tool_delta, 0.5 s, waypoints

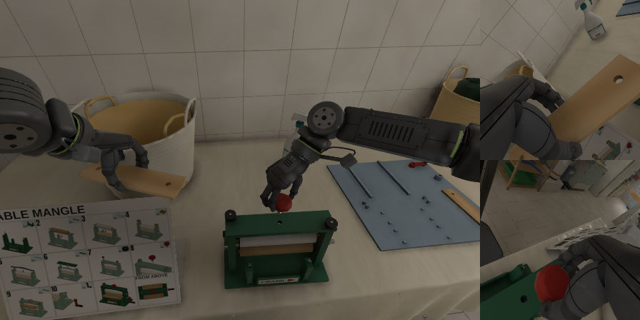R 97 387 324, 0 100 -1, -88 0 -47, 44, tips 12 11 105, 20 68 106, 4 68 105, -9 36 47, -18 35 43. L -209 280 296, 1 100 -1, -29 0 -96, 47, tips 13 -10 104, 20 -70 105, 5 -70 105, -8 -36 47, -18 -35 43. Base. Camera 662, 0 63 77, 100 0 0

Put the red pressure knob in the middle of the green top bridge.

R502496509500501457485t502520496i499490499m501491498r500500500l501499501 L500500500500500500485t501481497i499509499m500509498r500501500l500500500 B500500500
